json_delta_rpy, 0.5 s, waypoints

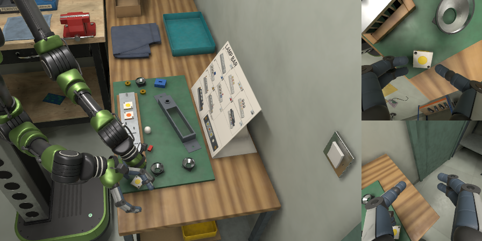R 442 -496 207, 65 -50 -57, -60 -80 0, 64, tips 0 -41 146, 12 40 147, -12 40 147. L 428 -328 35, 0 0 -100, 77 -64 0, 48, tips 0 33 130, 12 -32 131, -12 -32 131. Base. Camera 446 -962 1058, 14 65 -74, 98 -18 3

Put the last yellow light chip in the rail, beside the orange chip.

{"right": {"position": {"x": 0.0, "y": 0.1, "z": 0.0}, "grip": 0.50, "thumb": {"thumb_x": 0.0, "thumb_y": 0.0, "thumb_z": -0.4}, "index": {"index_x": 0.0, "index_y": 0.4, "index_z": 0.0}, "middle": {"middle_x": 0.0, "middle_y": 0.4, "middle_z": 0.0}}, "left": {"position": {"x": 0.8, "y": -0.5, "z": -22.1}, "grip": 0.39, "thumb": {"thumb_x": 0.0, "thumb_y": 0.6, "thumb_z": -0.2}, "index": {"index_x": 0.0, "index_y": -0.3, "index_z": 0.1}, "middle": {"middle_x": 0.0, "middle_y": -0.3, "middle_z": 0.1}}}
